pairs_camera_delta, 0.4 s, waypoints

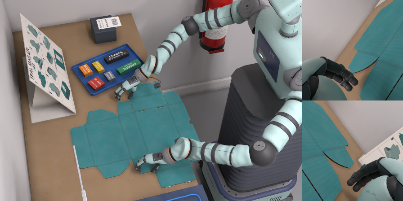R -122 -15 1948, -32 67 67, -83 13 -54, 40, tips 15 12 105, 18 65 105, 3 66 105. L -20 270 1712, -33 67 67, 94 17 28, 42, tips 12 -11 104, 18 -65 105, 3 -65 105. Base. Camera 2307, 2 -64 -77

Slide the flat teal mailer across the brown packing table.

R: position x=+19 y=-25 z=+28 rotation rx=+1.1 ry=+3.4 rz=-2.8 grip=+6 thumb thumb_x=-3 thumb_y=-6 thumb_z=+0 index index_x=+0 index_y=+0 index_z=+0 middle middle_x=+0 middle_y=+0 middle_z=+1 | L: position x=+18 y=-26 z=+27 rotation rx=+1.5 ry=+3.3 rz=-2.7 grip=+5 thumb thumb_x=+4 thumb_y=+5 thumb_z=+0 index index_x=+0 index_y=+0 index_z=+0 middle middle_x=+0 middle_y=+0 middle_z=+1 | base forward=+0 left=+0 turn_left=+0.0
